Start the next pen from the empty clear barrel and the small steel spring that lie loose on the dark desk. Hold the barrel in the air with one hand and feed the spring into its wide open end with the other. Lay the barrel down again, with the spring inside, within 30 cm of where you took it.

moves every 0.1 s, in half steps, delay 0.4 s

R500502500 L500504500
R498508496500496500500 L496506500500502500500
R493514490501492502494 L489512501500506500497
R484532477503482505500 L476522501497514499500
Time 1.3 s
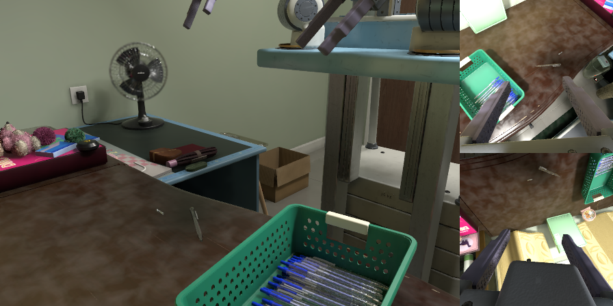C519 R486497477470575441559466427080e567411522 L538509407434575490478493597080e614410451

R474550462505470506493 L461536502496524497494
R464572446507456510500 L444550504496534496500
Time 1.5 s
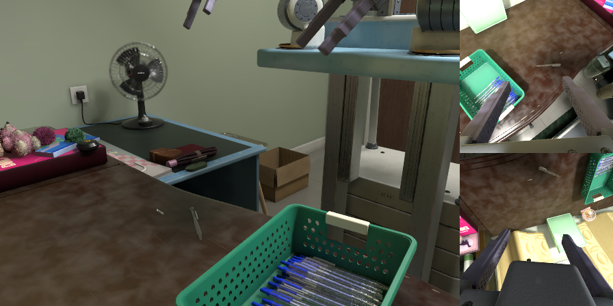C519 R486497477470575441559466427080e567411522 L538509407434575490478493597080e614410451

R458590434508446512493 L432560503495542494495
R454602427507440514500 L425568506493548495500
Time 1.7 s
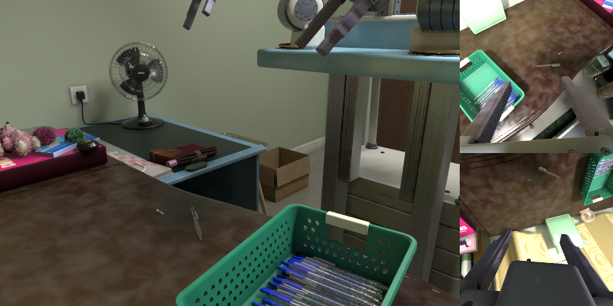C519 R485498476472575440562467429074e563410522 L536510407434575492481493598077e612410449

R453608425508436516493 L424570505492550493494
R454610427508434516500 L425574506493550495500
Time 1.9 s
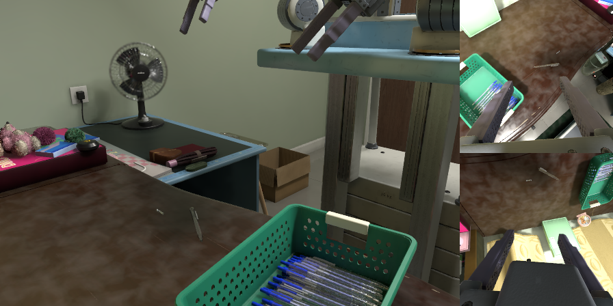C519 R482503472476575439570470436067e553410521 L532514407434575497489495599071e607411444

R457612428510434515493 L427574505493550495495
R461614430510434515500 L428576507493548495500
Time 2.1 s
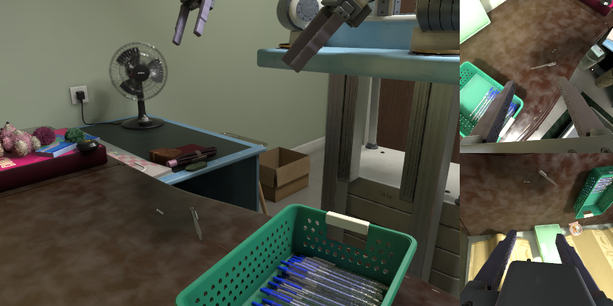C519 R479511466484576437581474448060e539411517 L526519408436577504502497600066e600413437

R463618431510436515492 L429578506493548495494
R465620435508436516500 L432580507492548493500
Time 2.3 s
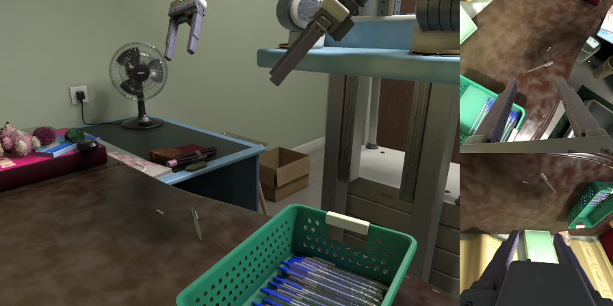C519 R475520460492577437590479463053e525415513 L520524408439578511516499599060e592417431

R468622436508436516493 L435580508495550494495
R470622441510436515500 L437582509495550494500
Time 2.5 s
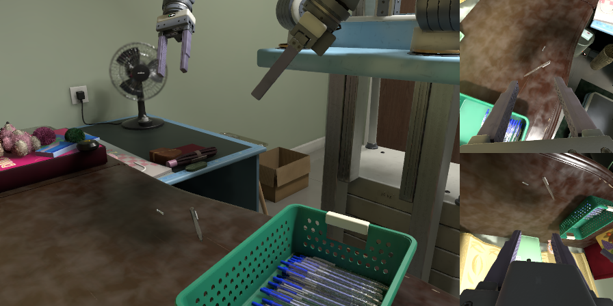C519 R472526456499578438595482476046e519418510 L516529409441579517527500596055e588419428

R474626444510436515493 L440584510493550495494
R478628448510436515500 L445588510493550495500
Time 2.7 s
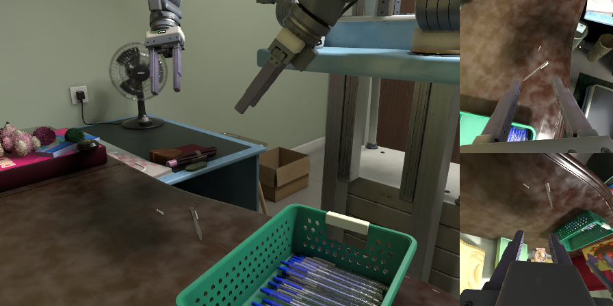C519 R469536450507580441599487493038e508425505 L510535409445580523539501592049e580424424

R485632452510436515496 L447588511492550493495
R489628456509438513500 L452592511492548493500
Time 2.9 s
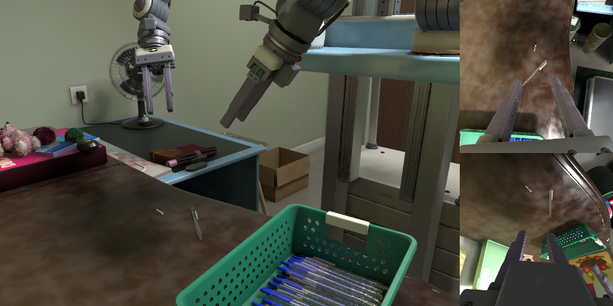C519 R466548444516583446598492516031e496437496 L503543410452582530555502583044e570434418

R496622464507442514500 L454592512492548493494
R500608473505454511500 L460596513493548495500
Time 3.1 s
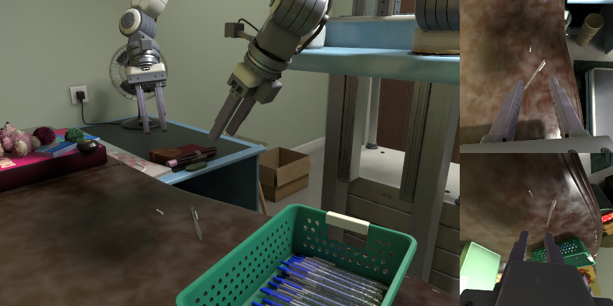C519 R464558439522585452594495533024e490447490 L498550411458584535567502575038e564441416

R504590480504468509500 L465598515493550495500
R504568485503482505500 L471596514493548495500
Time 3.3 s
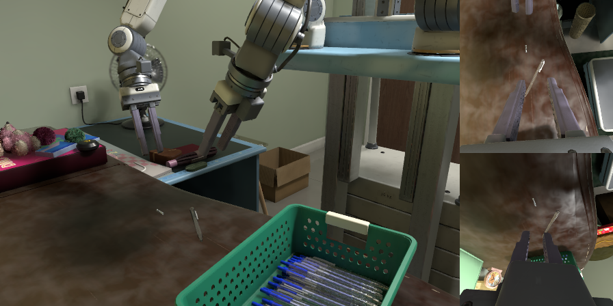C519 R463569435527587459587497550020e487457484 L494557412465585539577502564033e558449414

R504546489 L477592516493544495500
R502528495 L483582515496536496500
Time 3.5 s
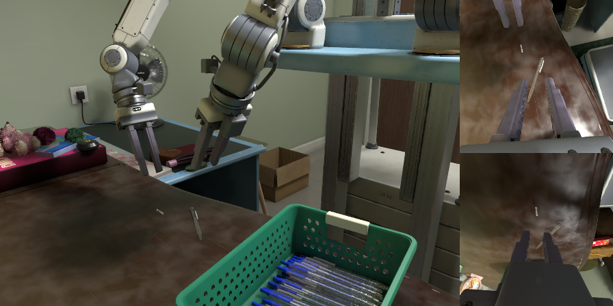C519 R463578433530589464578499562020e485467480 L491565413472587541585502553027e552458414

L487574515496526497500
L492560511497516499500
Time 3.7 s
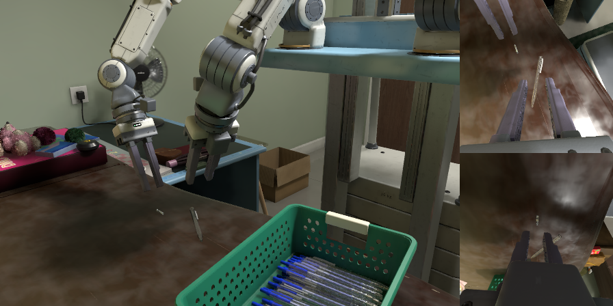C519 R463585431531590467574500568020e484473478 L488573414480588543591501541027e548468414

L496544509
L498528505
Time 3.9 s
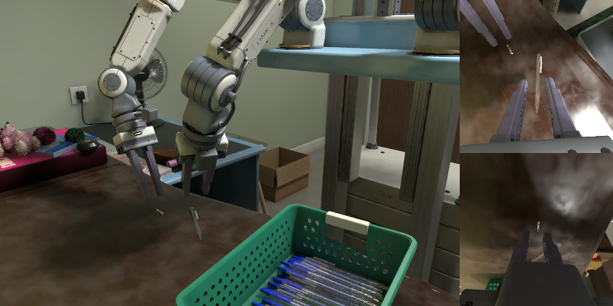C519 R464587431530590468573500569020e484475477 L486580415486589544595500530027e545477415

hold
hold
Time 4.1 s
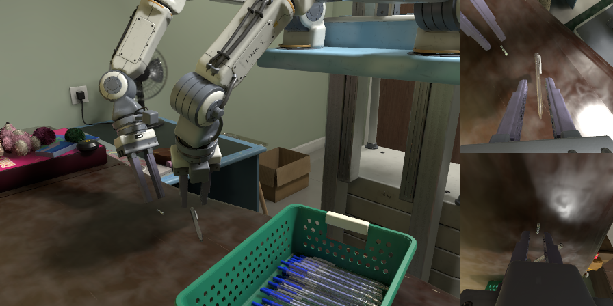C519 R464588431530590468573500568020e484475477 L486585416490589544597499524027e544484415

hold
hold
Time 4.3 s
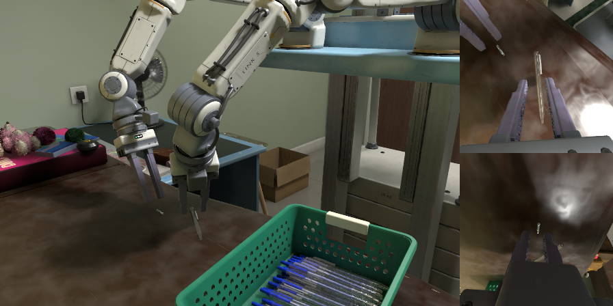C519 R464588431530590468573500568020e484475477 L486588417490589544597500523027e543486416

hold
hold
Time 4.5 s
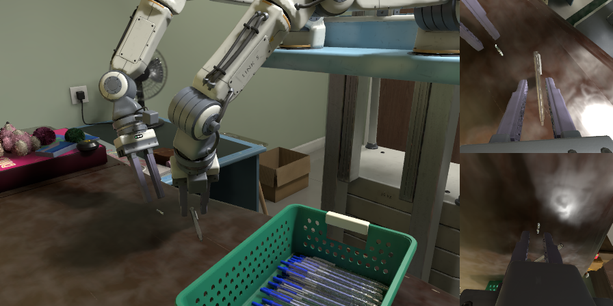C519 R464588431530590468573500568020e484475477 L486588417490589544597500523027e543486416

R500504500
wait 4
R502506499 L500504500
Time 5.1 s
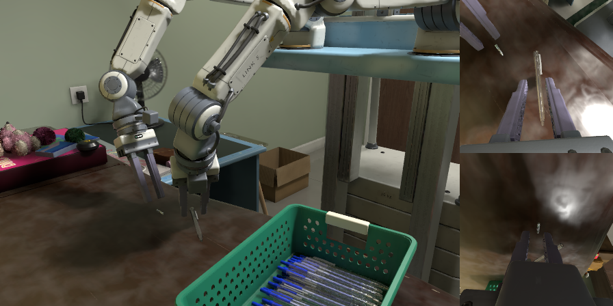C519 R464588431530590468573500568020e484475477 L486588417490589543597500523027e543486416

R504510498500498500500 L502508499
R505512497 L504512498
R507514496 L504514498
R506516499500498500500 L504514500
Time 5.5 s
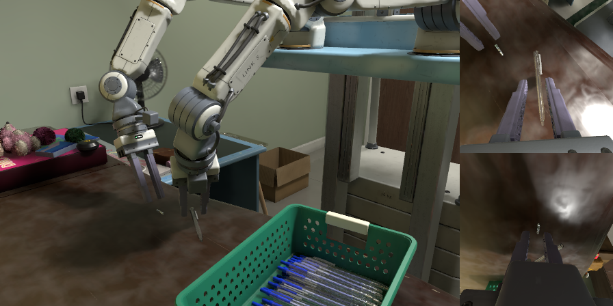C519 R464588431530590468573500568020e484476477 L486588417490589544597500523027e543486416

R506516499 L503516501
R503516501 L503516501
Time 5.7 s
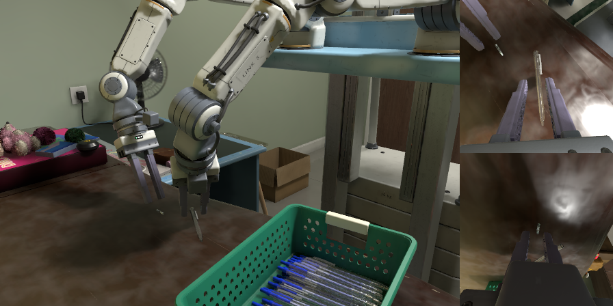C519 R464589431530590468573500569020e484476477 L486589417490589544597500523027e543487415

R502514499 L502516499
R500516500 L499514498
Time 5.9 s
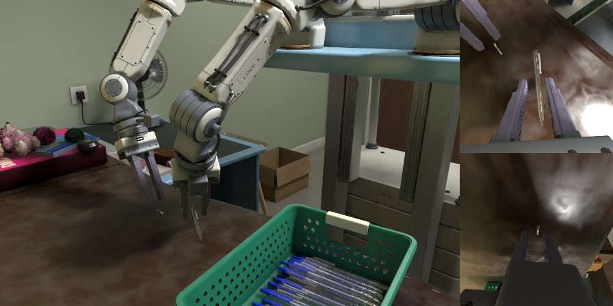C519 R464589430530590468572500569020e484477476 L486589417490589544597500523027e543487415

R500516500 L499514498
R500516500 L500516500
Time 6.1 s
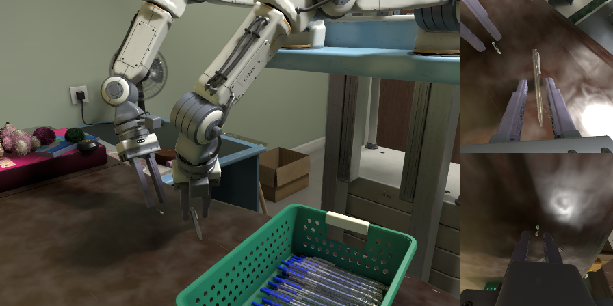C519 R465591430531590468572500569020e484478476 L486590417490589544597500523027e543488415

R500516500 L501516502
R500516500 L500516500
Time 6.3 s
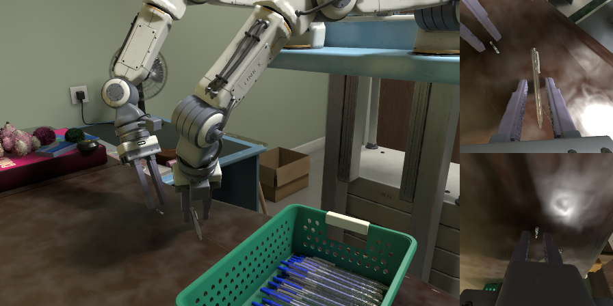C519 R465592430531590468572500569020e484479476 L486592417490589544597500523027e543489415

R500516500 L500516500
R500502500 L500500500
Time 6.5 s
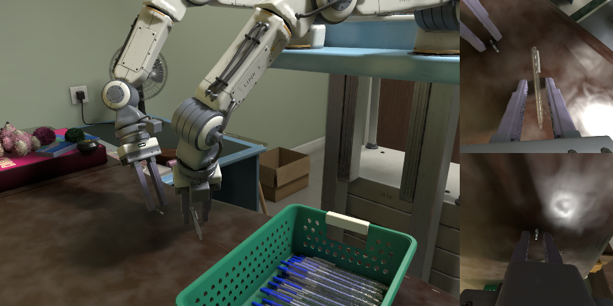C519 R465593430531590468572500569020e484480476 L486593417490589544597500523027e543490415

hold
hold
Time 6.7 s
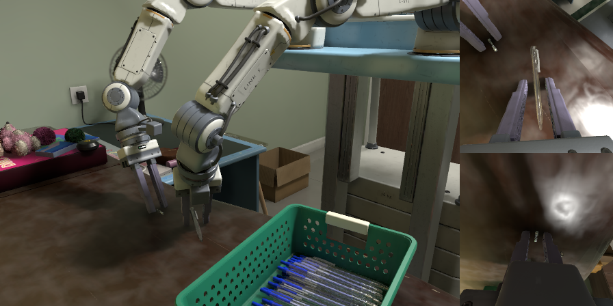C519 R465594430531590468572500569020e484481476 L487594417490589544597500523027e543491415

hold
hold
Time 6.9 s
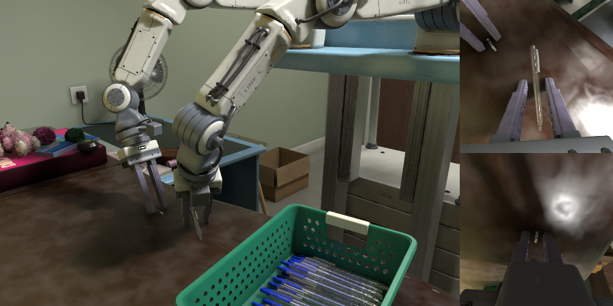C519 R465594430531590468572500569020e484481476 L487594417490589544597500523027e543491415

hold
R500502500500500500480 L499502498500500500481
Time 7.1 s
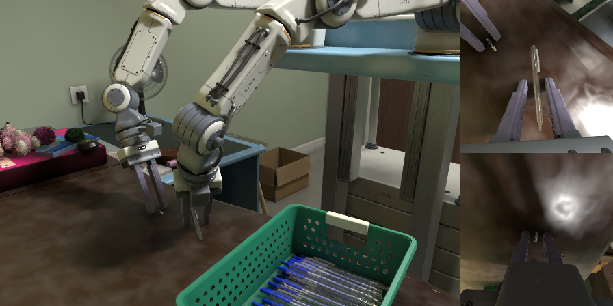C519 R465594430531590468572500569020e484481476 L487594417490589544597500523027e543491415

hold
hold
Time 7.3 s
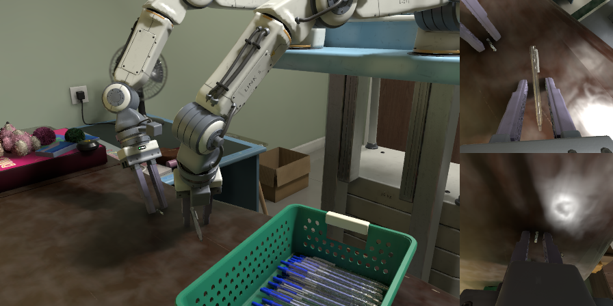C519 R465594430531590468572500569020e484480476 L487594417490589544597500523027e543491415

hold
R500500500 L500500500
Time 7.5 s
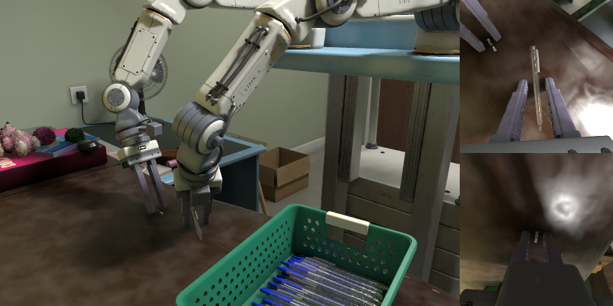C519 R465594430531590468572500569020e484480476 L487594417490589544597500523027e543491415

R500494500 L500494500500500500497
R498486501 L498488501
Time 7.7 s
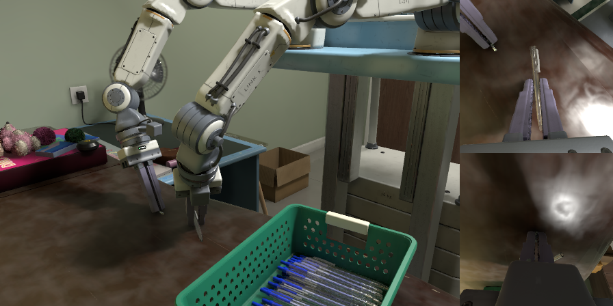C519 R465594430531590468572500569004e484480476 L486594417490589544597500523010e543491415

R495478503499496503500 L498480501505498502500
R492470506497492508500 L497472504511492504500
R487460511496484518500 L496462506521484505500
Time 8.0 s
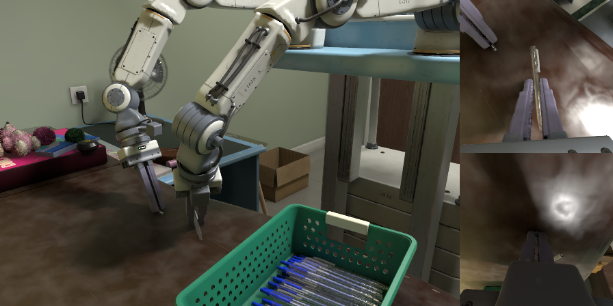C519 R465594430531590468572500569004e484480476 L487594417490589544597500523010e543491415

R482448513491476527500 L491450509529478508500
R478440513489470532500 L487444511536474509500
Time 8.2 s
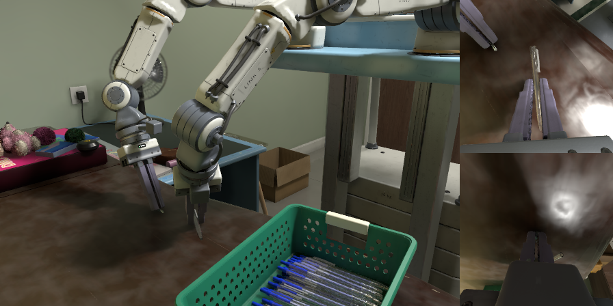C519 R465593430531590468572500569004e484480476 L486592417490589544597500523010e543490415

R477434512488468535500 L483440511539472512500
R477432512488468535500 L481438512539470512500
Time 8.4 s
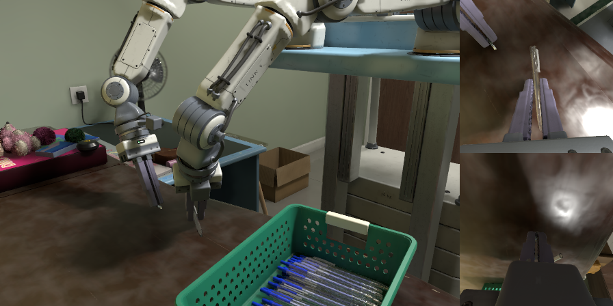C519 R464589431528590468569504572004e484475477 L486589417487587547596500527010e544487414

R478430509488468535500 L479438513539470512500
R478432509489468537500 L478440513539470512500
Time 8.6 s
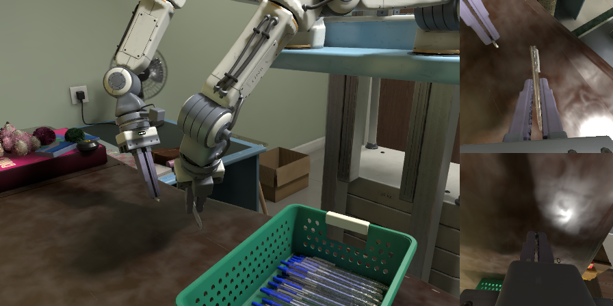C519 R462584432523592467563512577004e486469478 L485585418481582554594500533010e545486412

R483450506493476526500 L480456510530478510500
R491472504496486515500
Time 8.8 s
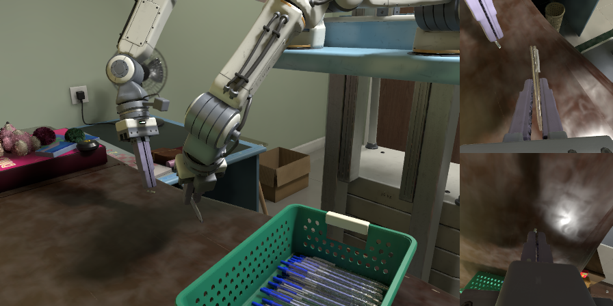C519 R460579433517593466554520582000e487462479 L484579419474575561591499541010e547484409

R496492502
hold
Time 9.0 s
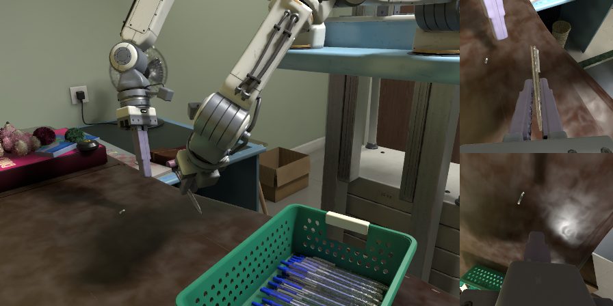C519 R458573434511593464544528585000e489456481 L482574420466567566587497548010e548483408

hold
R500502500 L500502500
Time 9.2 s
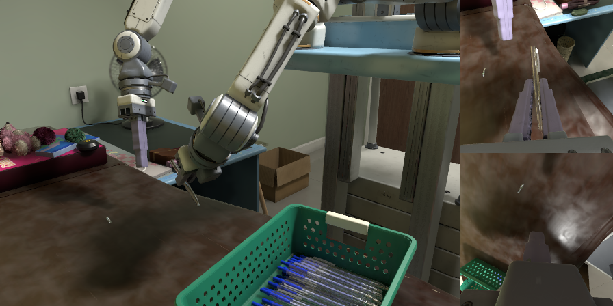C519 R457569434507593463537532587000e491453482 L481571421461562569585495552010e549482407

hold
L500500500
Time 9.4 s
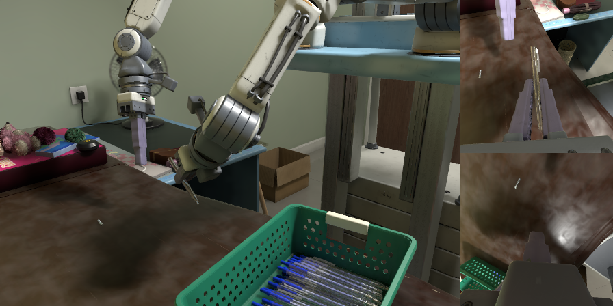C519 R457569434507593463536532587000e491453482 L480571421461561569585495553010e549482407

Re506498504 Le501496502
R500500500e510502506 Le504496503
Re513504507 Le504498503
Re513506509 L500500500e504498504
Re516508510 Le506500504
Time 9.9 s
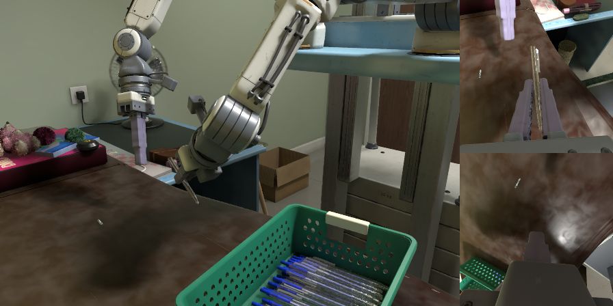C519 R457569434507593463537532587000e491453482 L480571421461561569585495553010e549482407

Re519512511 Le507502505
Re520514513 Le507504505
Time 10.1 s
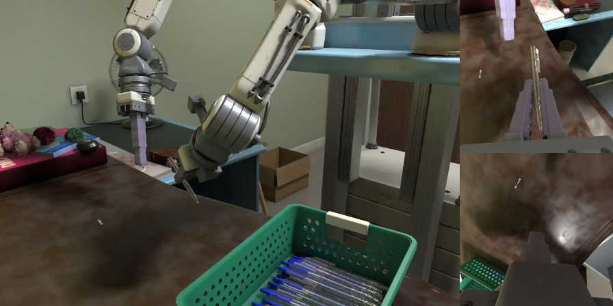C519 R457569434506593463537532587000e491453482 L480571421461561569585495553010e549482407

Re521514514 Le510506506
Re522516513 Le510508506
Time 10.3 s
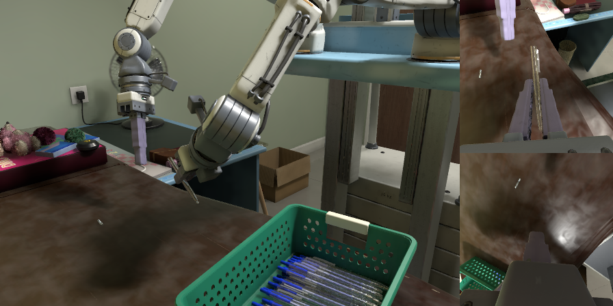C519 R457569434507593463537532587000e493454483 L480571421461561569585495553010e549483407

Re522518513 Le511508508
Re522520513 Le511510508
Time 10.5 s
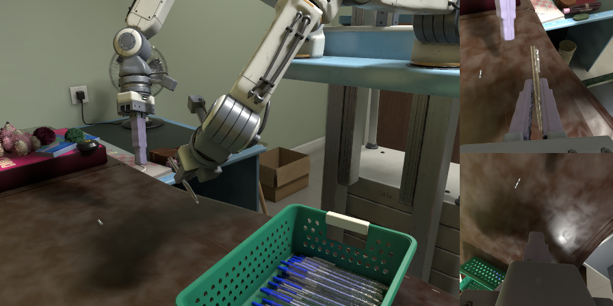C519 R457569434506593463537532587000e494456484 L480571421461561569585495553010e550483408

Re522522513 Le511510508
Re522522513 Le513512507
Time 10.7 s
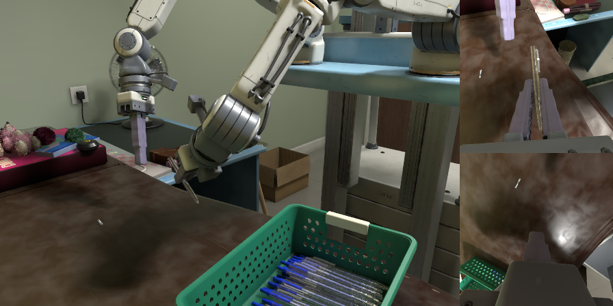C519 R457569434506593463537532587000e496457485 L480571421461561569585495553010e551484408

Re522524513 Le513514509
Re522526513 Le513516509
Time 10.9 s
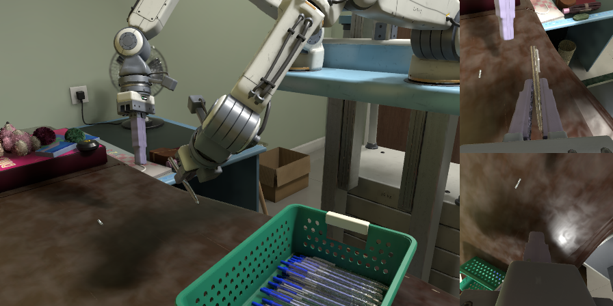C519 R457569434506593463537532587000e497458485 L480571421461561569585495553010e551485408

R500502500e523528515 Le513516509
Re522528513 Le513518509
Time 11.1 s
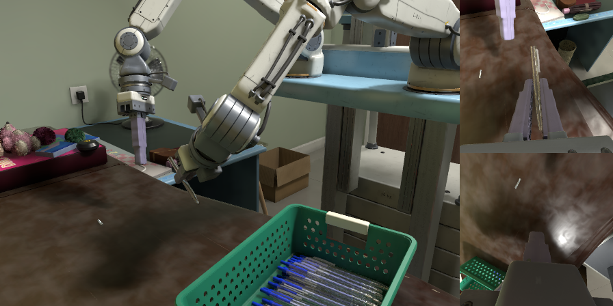C519 R457569434507593463537532587000e499461487 L480571421461561569585495553010e552487409

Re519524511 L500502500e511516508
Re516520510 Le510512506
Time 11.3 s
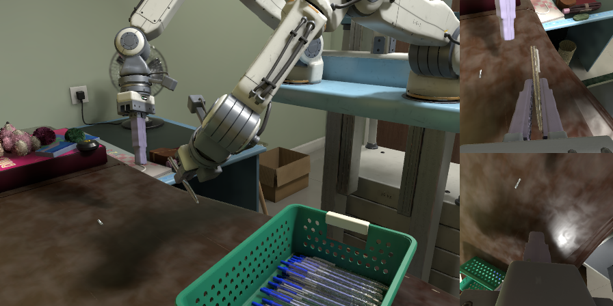C519 R457569434507593463537532587000e500462487 L480571421461561569585495553010e553487410

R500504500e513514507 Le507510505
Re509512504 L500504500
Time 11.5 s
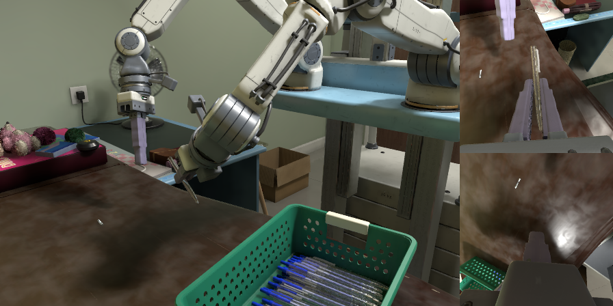C519 R457569434507593463537532587000e501465488 L480571421461561569585495553010e554489410

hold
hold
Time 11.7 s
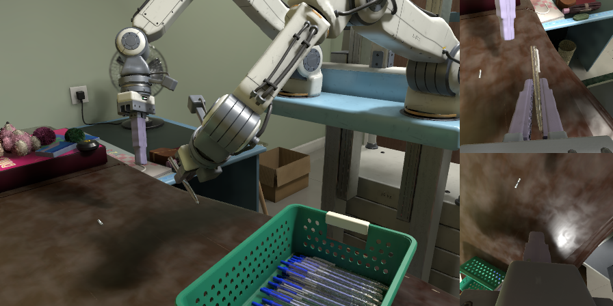C519 R457569434507593463537532587000e503467489 L480571421461561569585495553010e555490411

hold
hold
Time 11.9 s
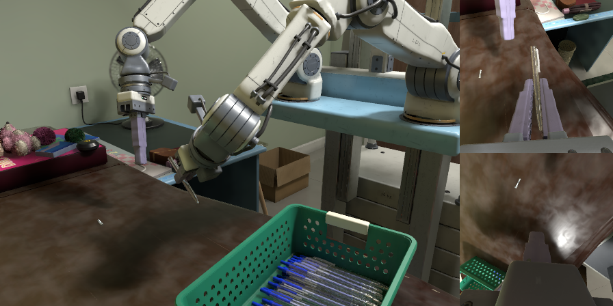C519 R457569434507593463537532587000e504469490 L480571420461561569585495553010e556492411

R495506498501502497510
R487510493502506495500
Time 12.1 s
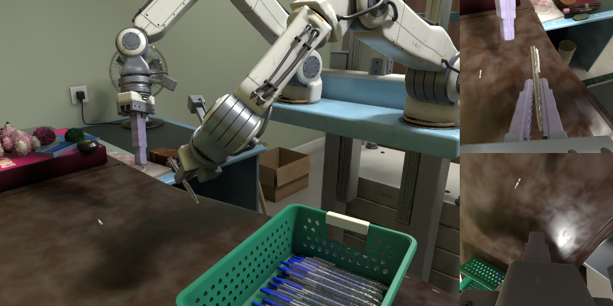C519 R457569434507593463537532587000e504470490 L480571420461561569585495553010e556492412

R472516485503514487500
R459524476504520482504
